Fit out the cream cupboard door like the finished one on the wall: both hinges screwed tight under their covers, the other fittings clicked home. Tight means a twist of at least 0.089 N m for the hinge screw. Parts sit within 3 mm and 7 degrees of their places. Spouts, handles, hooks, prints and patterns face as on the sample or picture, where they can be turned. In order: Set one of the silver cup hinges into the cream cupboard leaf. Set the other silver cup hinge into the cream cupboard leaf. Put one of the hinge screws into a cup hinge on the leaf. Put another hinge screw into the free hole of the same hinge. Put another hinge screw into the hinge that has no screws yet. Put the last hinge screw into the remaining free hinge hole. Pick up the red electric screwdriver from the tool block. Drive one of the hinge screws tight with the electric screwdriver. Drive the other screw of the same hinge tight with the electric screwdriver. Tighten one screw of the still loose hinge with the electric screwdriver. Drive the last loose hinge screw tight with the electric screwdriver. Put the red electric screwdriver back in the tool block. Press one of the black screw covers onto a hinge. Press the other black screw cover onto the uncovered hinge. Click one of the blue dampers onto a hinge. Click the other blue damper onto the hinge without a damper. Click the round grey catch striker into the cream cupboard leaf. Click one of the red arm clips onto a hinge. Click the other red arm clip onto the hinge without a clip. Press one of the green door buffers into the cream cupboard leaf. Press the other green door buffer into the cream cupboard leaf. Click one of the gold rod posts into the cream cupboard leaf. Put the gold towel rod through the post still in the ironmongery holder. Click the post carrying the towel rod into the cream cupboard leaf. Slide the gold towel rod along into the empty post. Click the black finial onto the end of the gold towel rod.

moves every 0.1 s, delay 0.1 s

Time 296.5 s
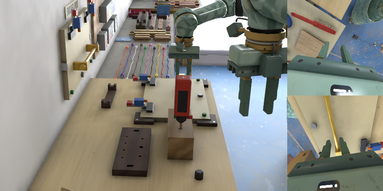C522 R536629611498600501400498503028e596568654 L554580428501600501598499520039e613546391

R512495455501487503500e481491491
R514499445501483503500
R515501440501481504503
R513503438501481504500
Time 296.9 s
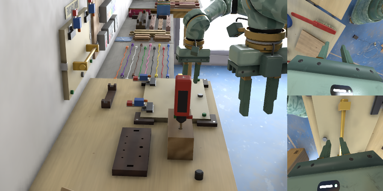C522 R542628590493600502402494481028e588564650 L554580428501600500598499520039e613546391

R509503438502481504500
R504502437502481504500
R502502436502481504500
R500502435502480503500
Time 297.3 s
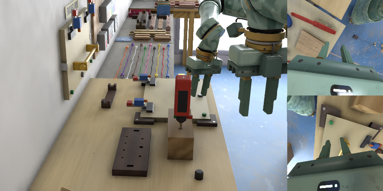C522 R545629566487599503410489457031e568562635 L554580428501600500598499520039e613546392

R499503435503480503503
R499502436503481504500
R500502436503481504500
R499502435504480504500
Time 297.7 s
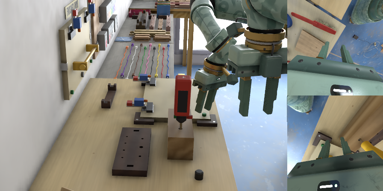C522 R545630538481598503427488432034e552560607 L554580428501600500598499520039e613546392

R498502435504481504500
R495502436504481504500
R491502437504481504503
R487502437505481504500
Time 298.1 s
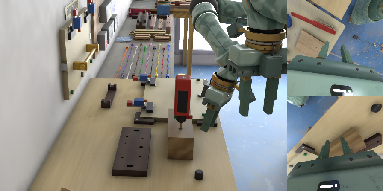C522 R544631506474596504454491412036e548558577 L554580428501600500598499520039e613546392

R485502438505482504500
R483502440505483504500
R485503449504485503500
R488505462503488503500
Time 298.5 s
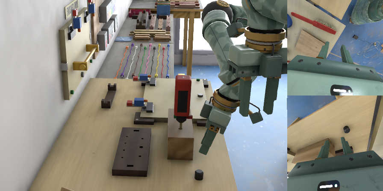C522 R538633480468595505479498402037e554559550 L554580428501600500598499520039e613546391

R492506477502492502500
R496504489
R498502497
R499501499
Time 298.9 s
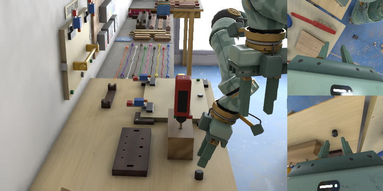C522 R536635471466594505488501401037e560562539 L554580428501600500598499520039e613546392

hold
hold
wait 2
R500502501
R499506501
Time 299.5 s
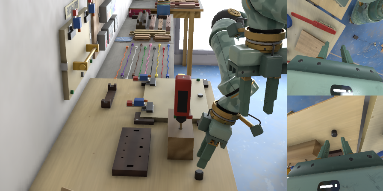C522 R536635471466594504488500401037e560563538 L554580428501600501598499520039e613546391

R499513500
R499518500499500501500
R499518500
R499516500
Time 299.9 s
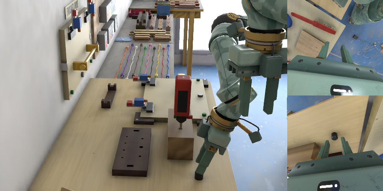C522 R535640471465594504488499401037e560566538 L554580428501600501598499520039e613546391

R500510500
R500504500500500500479
R500502501
R501501501
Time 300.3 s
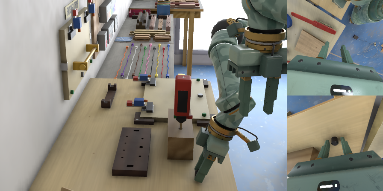C522 R535645471465594504488499401022e560570537 L554580428501600501598499520039e613546391

hold
hold
R501501501500500499494
hold
hold
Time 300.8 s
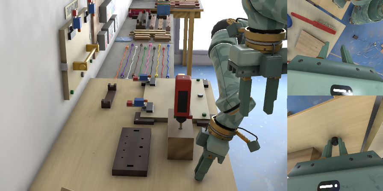C522 R535645471465594503488499401020e560570538 L554580428501600501598499520039e613546391

R501500500
R500498500
R500493501
R501486501
R502481500
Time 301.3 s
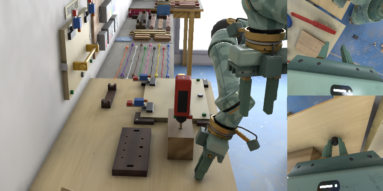C522 R535645471466594503488499401020e560569538 L554580428501600501598499520039e613546391

R505479500
R512481502
R519485503e498490504
R521491503
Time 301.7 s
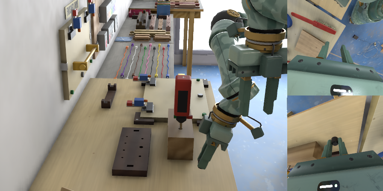C522 R536637471465594503488499401020e560563539 L554580428501600501598499520039e613546391

R518497502
R511501501
R505502501
hold
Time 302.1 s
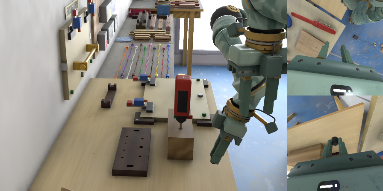C522 R544634472465594503488499401020e559561540 L554580428501600501598499520039e613546391

hold
R500500500
hold
B500499499
B499491491
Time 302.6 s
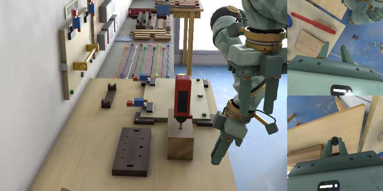C522 R545635472466594503488499401020e559561540 L554580428501600501598499520039e613546391

B498477479
B497466469
B497465468
B498476478
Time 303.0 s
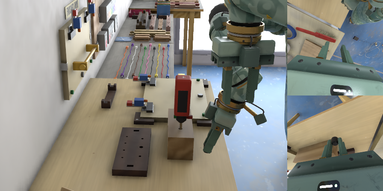C522 R541635491466594506481499402020e560561554 L547580446501600500599499513039e606546403

hold
hold
hold
hold
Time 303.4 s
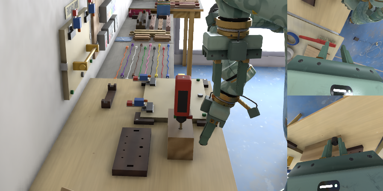C522 R541635497466594507479499402020e561561564 L545580451501600501599499510039e601546411

hold
hold
hold
R500496500
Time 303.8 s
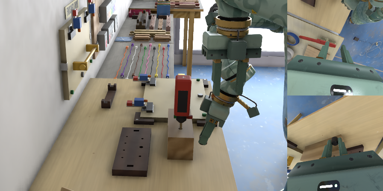C522 R540635498466594506478499402020e561561563 L545580452501600500599499510039e601546411

R500490501
R501476501
R501462500
R501448500 L502501503500498500500
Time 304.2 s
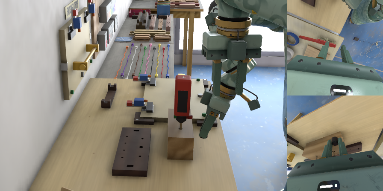C522 R540627497466594506478499402020e561558564 L545580452501600500599499510039e601546411

R501440502 L503503509500494500497
R500444509497502500500 L505508520500485500500
R500454519493505499500 L509514533500476500495
R499470535488508498500e486490555 L511520545500468500500
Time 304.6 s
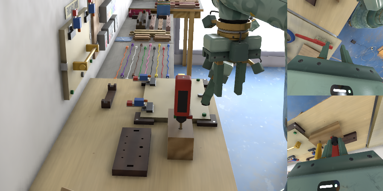C522 R540603500466594504476495403020e564543568 L547583458501600500596499527031e599547411

R499484549483512497500 L512523553500461500496
R499494558480514495500 L510523558500457500500
R499499562478515494500 L507521560500455500495
R499501563478515492500 L502518561500454500500
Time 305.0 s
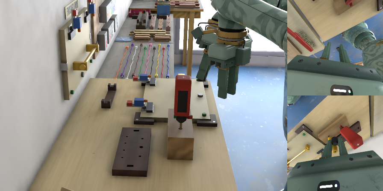C522 R539596521470594484459472413020e557542598 L551593481501600499565500576022e587551417

R500501564478515491500 L498515562501453500496
R500501564479515490500 L495514562501452501500
R500500563479515489500 L495514563500452501495
R500500563479514488500 L495513563500452500500
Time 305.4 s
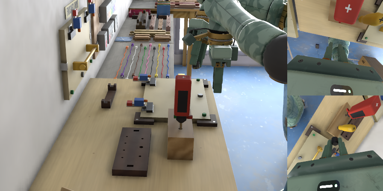C522 R539596549476588459437454437020e564557638 L550600508501600499499501600013e569556435

R501500563479513487500 L494513562501452500497
R501499563480512486500 L494513562501452501500
R500498562480512485500 L495514562500452501500
R499497563480511485500 L494514561500452501500
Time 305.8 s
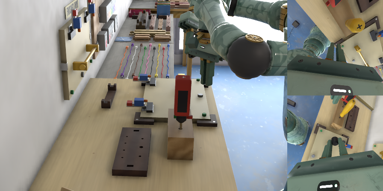C522 R538595577483576437418454467020e589570665 L547606535502600500433501574009e557563461

R500497563481510484500 L493515559500454501491
R500497562481509483500 L490522550501461501500
R500496562481508482500 L487530538501469501500
R499497561482507482500 L482540522501481501500
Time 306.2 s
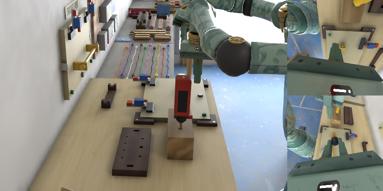C522 R538594606488558419405470492020e611572674 L544614559502600500402502520000e555570486

R499500559482506482500 L479547509500491501500
R500509550485505484500 L482544502
R500522539488503487500 L486534499
R500539523493501492500 L492520498501500501500
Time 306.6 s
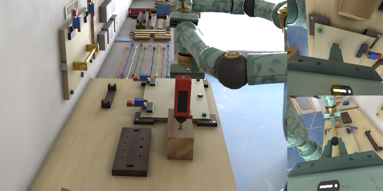C522 R537596628492541409400492505020e615573675 L537631563502600500400502507000e557582494

R500554510497500496500 L496510499e499503499
R500562502 L499503499500500500500
R500562500500500499500e485517494
R500552499
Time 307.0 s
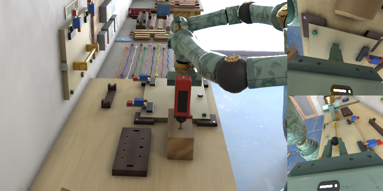C522 R537621635494534406400500506020e610579674 L534637563501600500400501506000e557584494

R500538499
R501524499
R501510499
R501502499
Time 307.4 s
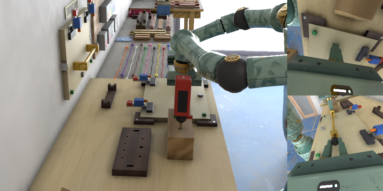C522 R537635635494535406400500506020e605585671 L534637563501600500400501506000e557584494

R500500499
hold
hold
R501499500
hold
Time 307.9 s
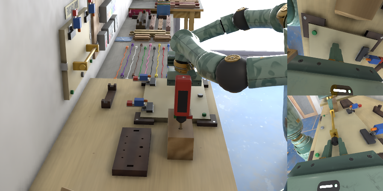C522 R537636635494535406400500506020e605585671 L534637563501600500400501506000e557584494

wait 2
R500499498 L500500501
R500499496 L501500502
R500500494 L501499504
R500500492 L500499506
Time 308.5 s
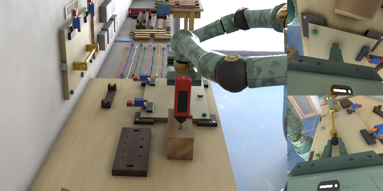C522 R537636635494535406400500506020e605585671 L534637563501600500400501506000e558584494

R500499492 L500499507
R500499492 L501500507
R500500493 L501500505
R500499492500500500500 L502499506
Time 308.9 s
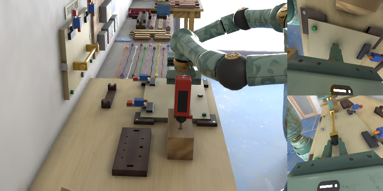C522 R537636631494535407400500507020e605585671 L534637566501600500400501506000e558584497

R500499491 L502499507
R500499490
L503499508
hold
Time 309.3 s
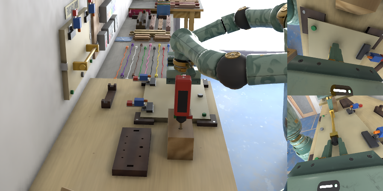C522 R537636631493536407400500507020e606585672 L534637566501600499400501505000e558583498

hold
R500500489
R500500488 L503499509
R499499486 L503499510
R499499485 L504499512
